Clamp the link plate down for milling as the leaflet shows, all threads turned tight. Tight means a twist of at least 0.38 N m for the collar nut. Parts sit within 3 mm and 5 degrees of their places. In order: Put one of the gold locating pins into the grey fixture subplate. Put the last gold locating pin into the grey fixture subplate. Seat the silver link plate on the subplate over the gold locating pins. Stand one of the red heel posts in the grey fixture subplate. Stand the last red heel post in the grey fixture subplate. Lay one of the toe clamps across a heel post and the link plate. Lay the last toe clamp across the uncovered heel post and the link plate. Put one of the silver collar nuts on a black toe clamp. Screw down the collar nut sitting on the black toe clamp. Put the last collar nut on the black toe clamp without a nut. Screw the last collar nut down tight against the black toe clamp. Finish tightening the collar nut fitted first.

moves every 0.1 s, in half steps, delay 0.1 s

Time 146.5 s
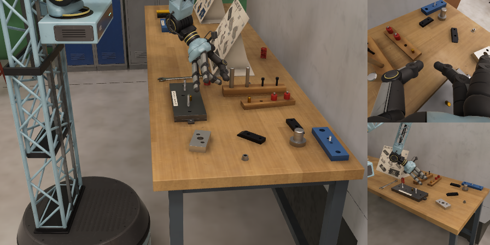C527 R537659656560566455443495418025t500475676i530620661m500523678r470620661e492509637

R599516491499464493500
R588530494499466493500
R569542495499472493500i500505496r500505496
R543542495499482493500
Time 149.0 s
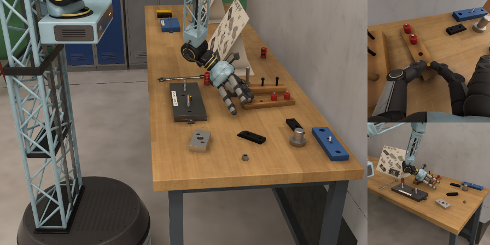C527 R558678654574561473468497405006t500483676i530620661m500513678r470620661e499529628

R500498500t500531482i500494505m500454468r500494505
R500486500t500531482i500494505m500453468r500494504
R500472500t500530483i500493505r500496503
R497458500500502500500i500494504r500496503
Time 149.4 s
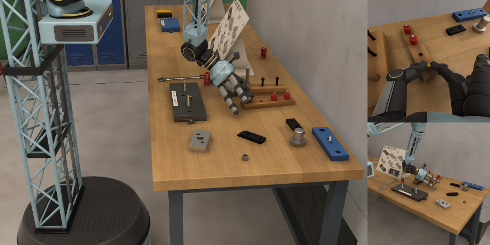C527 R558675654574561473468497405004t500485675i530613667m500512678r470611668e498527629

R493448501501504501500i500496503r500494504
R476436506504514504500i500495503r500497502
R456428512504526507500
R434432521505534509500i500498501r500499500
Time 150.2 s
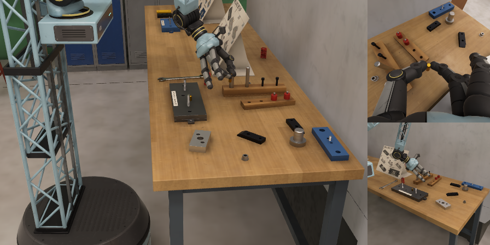C527 R534654660555568452436498423004t500485675i530603673m500512678r470605672e489504641

R400494529498540504500
R399504527496540501500
R399512527494542500500r500497501
R402524527493542498500r500496501e548560551
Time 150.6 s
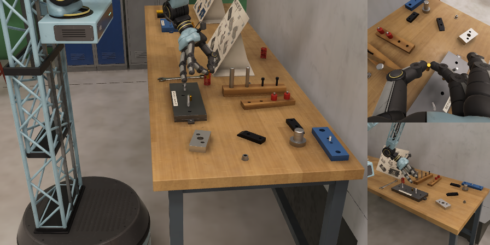C527 R513654665540568438417497444004t500485675i530599675m500512678r470599675e494506651

R409538526490540498500
R423552521489536497500r500497501
R439562517489530497500
R463558510492520497500
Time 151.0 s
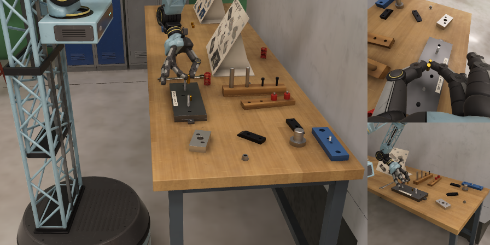C527 R497663670524563426406497466004t500485675i530599675m500512678r470595676e505523662

R483546505496510498500
R496524501500504500500
hold
R500500500
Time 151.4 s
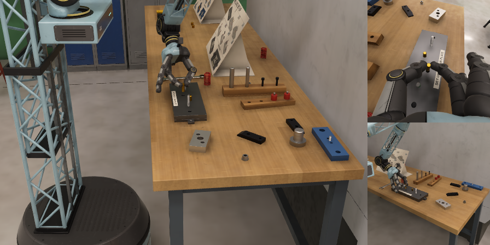C527 R495669670521561424404497471004t500485675i530599675m500512678r470594676e508531665

hold
hold
R500508497499500501500
R500516497500500503500e506520497
R501520499500500503500e507522496
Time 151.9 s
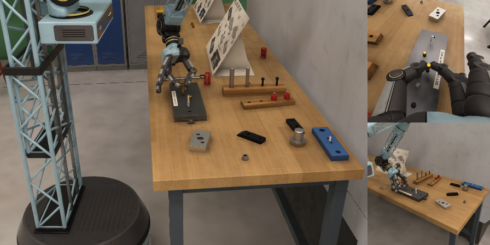C527 R495671670520562424404496471004t500485675i530599675m500512678r470594676e509532665

R499516499e506518497
R499514499
R500512500
R500508500
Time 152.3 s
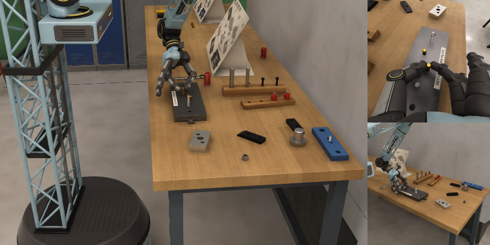C527 R495674670520561424404495471004t500485675i530599675m500512678r470594676e510536665

hold
hold
R501512499
R500520497
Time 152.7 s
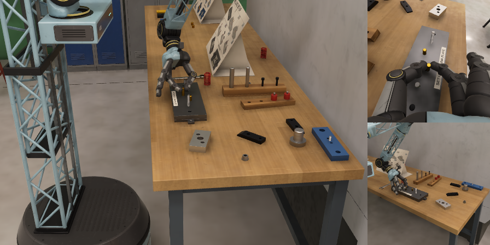C527 R495675670520561424404495471004t500485675i530599675m500512678r470594676e510536665

R500524497
R500524500
R501526499
R500526497
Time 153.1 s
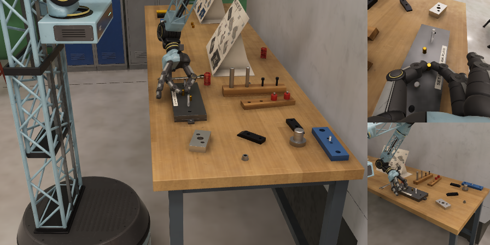C527 R495677670520561423404495471004t500485675i530599675m500513678r470594676e511539666

R500524497
hold
hold
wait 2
R500510500t500515493m500474487
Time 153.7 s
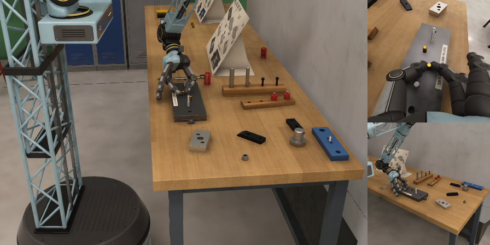C527 R495678670521561423404496471004t500486674i530599675m500513678r470594676e511539666

R500502500t500501500m500499500
Rt500499500m500500501
R501502499m500499500
R501500499t500499499m500499499
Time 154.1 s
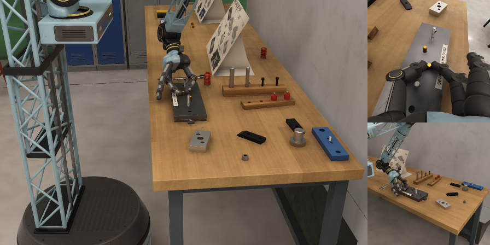C527 R495677670520561424404495471008t500484675i530599675m500516679r470594676e511539666

R500496500t500499500m500499499
R499480499t500495500i500502499m500503499r500502499
R502458493500502500500t500497501i500509495r500510495e486460480
R505440470501506501500t500493501i500512493m500506499r500513493
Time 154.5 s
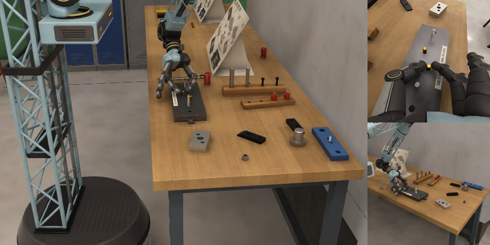C527 R495673669520562424404495471013t500481675i530601674m500517678r470597675e510534664

R510434444504512502500t500491501i500514491m500508500r500519489
R515440417506516500500t500489501i500512491m500509500r500518488
R518452400504518499500t500487500i500511492m500510500r500516489e444426404
R520468390503518500500t500487500i500511491m500511500e446444405
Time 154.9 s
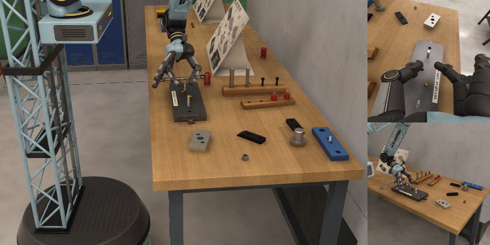C527 R498661654512564424402496481032t500471676i530616664m500527678r470618662e500518647

R520478387504518502500t500487500m500512500r500506495e446454411
R520486387503518500500t500487500i500504496m500512500e448462417
R520492387503518500500t500487500i500504496m500512500r500502498e452474424
R521500386503518500500t500487500m500512500e455484430
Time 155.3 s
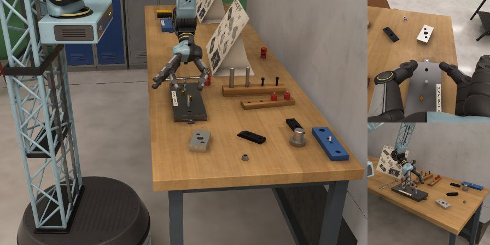C527 R502658630501566425400495494060t500456676i530621661m500540678r470624658e489510630

R521504386501520499500t500492500e461492435
R521510386501520499500t500496500m500505500e468502440
R521516389501518499500e473510443
R520528390500518500500e482524446
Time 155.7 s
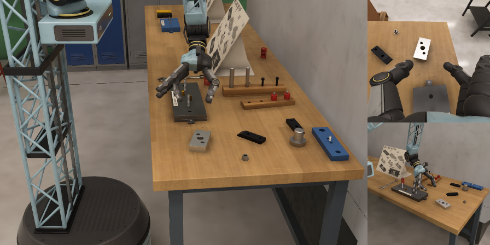C527 R506660607491567427400495508076t500449676i530621660m500548678r470624657e482509617

R520538396500518500500e490538449
R516550410500516500500e501550455
R513558430499512499500e511556462
R507556458499508499500
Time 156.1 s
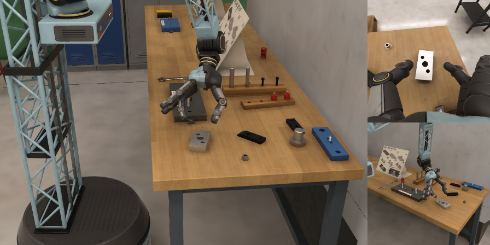C527 R509670587482567428402495520076t500449676i530621660m500548678r470624657e481519607

R505544482
R501524499
hold
hold
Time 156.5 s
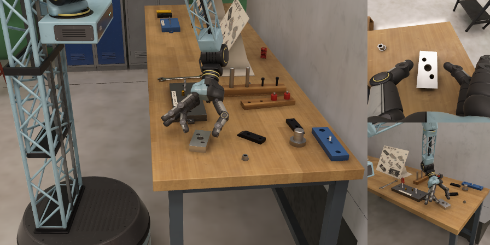C527 R510676585481567428402495522076t500449676i530621660m500548678r470624657e483525605

R500500500
hold
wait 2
R500512500499500501500
R500524497t500502500i500504497m500498500
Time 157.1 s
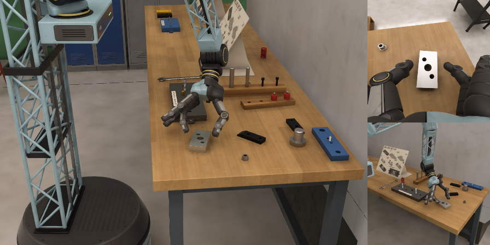C527 R510676585481567428402495521076t500449676i530621660m500548678r470624657e484525605

R500532497t500505500m500495500
R500528497t500509500m500491500
R499524501t500511500m500489500
R500518500t500512500m500488500
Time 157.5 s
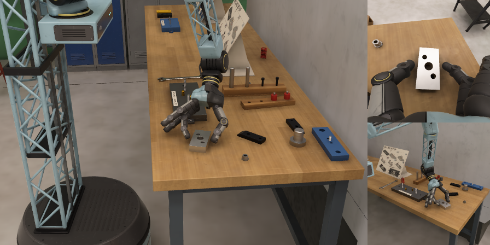C527 R510682585480566428403495522062t500456676i530624657m500541678r470624657e486531605

Rt500503500m500499500
R500502500t500507498i500497502m500488497r500498502
Rt500517495i500494505m500472491r500494505
Rt500528491i500493506m500457483r500493506
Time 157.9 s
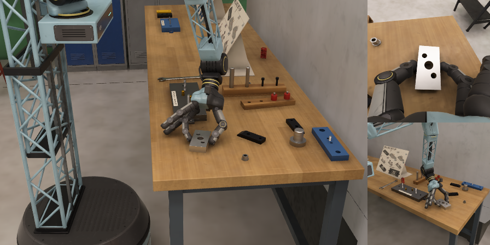C527 R510683585481566428402495522051t500461675i530622659m500535678r470623659e487532605

Rt500529491i500492506m500457483r500492506
Rt500531490i500492506m500457482r500492506
Ri500492506r500492506
Ri500492505r500492506
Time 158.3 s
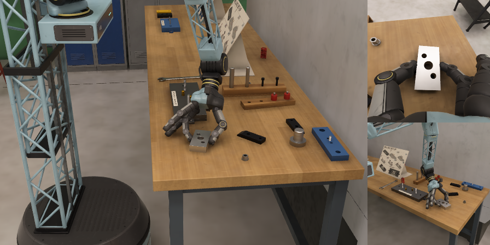C527 R510683585480566428402495521049t500462675i530613666m500534677r470616663e487532605

R500498500i500492505r500492505
R500484500i500492505r500492505
R501464504i500492505r500492505
R497440520499496499500i500492505r500492505e480446511
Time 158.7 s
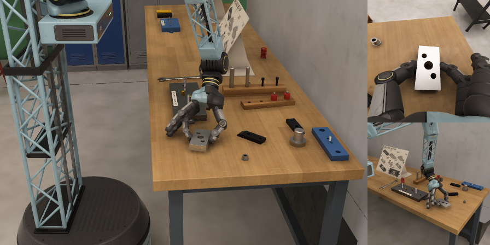C527 R510680585480567428402495521049t500462675i530604672m500534677r470609668e486529606

R493424539500494500500i500494503r500492505e477432519
R490422565500492500500r500492505e482430531
R489430585500490500500r500491504
R486444599500488500500i500498501r500493503
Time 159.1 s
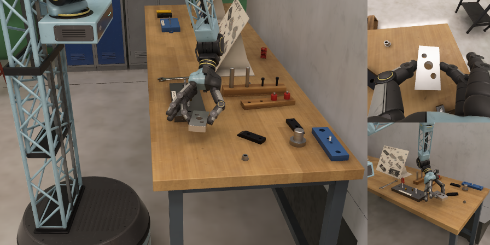C527 R508665597485567427401495515049t500462675i530597675m500534677r470600674e482515612

R486454604500490500500
R486464607501490501500
R485472609501490501500e518484551
R484480611500490500500e526496553
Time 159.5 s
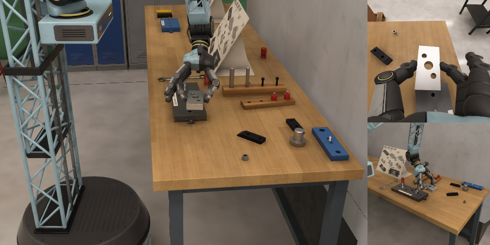C527 R505658619492567427400495507049t500462675i530596676m500534677r470596675e485508623

R484486611499490501500e531504559
R486494613499490501500e537510565
R484502614500490500500e539518567
R484512611500490500500e545530570
